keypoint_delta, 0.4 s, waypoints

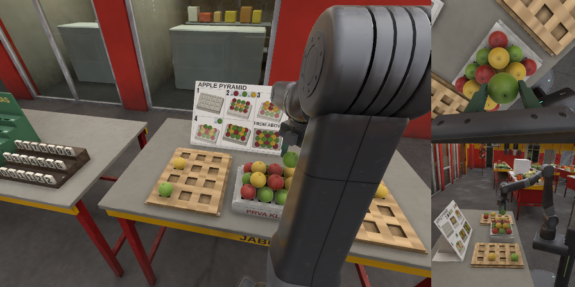R 253 439 518, 0 100 0, 56 0 -83, 55. Base. Camera 626, 0 59 81, 100 0 0

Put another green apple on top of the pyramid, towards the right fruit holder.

R492501504503500496498500503 B500500500
